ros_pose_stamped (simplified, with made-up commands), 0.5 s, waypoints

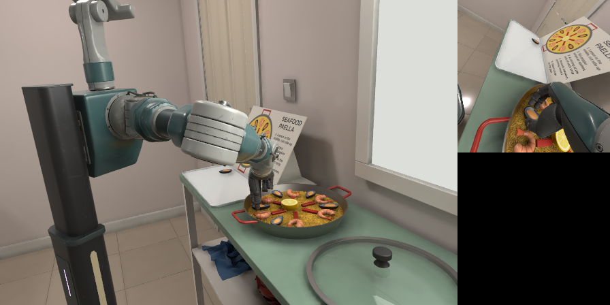R 310 -323 50, 0 1 -100, 80 60 0, 27, tips 14 26 124, 24 67 125, 6 69 125, -10 42 57, -22 41 52. Base. Camera -451 -848 475, 75 61 -27, 61 -79 -7
pose: {position: {x: 0.3100, y: -0.3234, z: 0.0499}, orientation: {x: -0.450, y: -0.893, z: -0.003, w: 0.004}}
gripper: {position: 0.0272}
thumb: {thumb_x: 0.0141, thumb_y: 0.0257, thumb_z: 0.1241}
index: {index_x: 0.0235, index_y: 0.0671, index_z: 0.1252}
middle: {middle_x: 0.0061, middle_y: 0.0686, middle_z: 0.1254}
ring: {ring_x: -0.0101, ring_y: 0.0418, ring_z: 0.0571}
little: {little_x: -0.0217, little_y: 0.0415, little_z: 0.0523}
base: {forward: 0.0000, left: 0.0000, turn_left: 0.000}

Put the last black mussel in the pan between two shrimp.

pose: {position: {x: 0.3577, y: -0.2661, z: 0.0813}, orientation: {x: -0.432, y: -0.902, z: -0.005, w: 0.004}}
gripper: {position: 0.0305}
thumb: {thumb_x: 0.0142, thumb_y: 0.0245, thumb_z: 0.1242}
index: {index_x: 0.0235, index_y: 0.0691, index_z: 0.1252}
middle: {middle_x: 0.0061, middle_y: 0.0700, middle_z: 0.1255}
ring: {ring_x: -0.0100, ring_y: 0.0386, ring_z: 0.0630}
little: {little_x: -0.0209, little_y: 0.0384, little_z: 0.0569}
base: {forward: 0.0000, left: 0.0001, turn_left: 0.000}
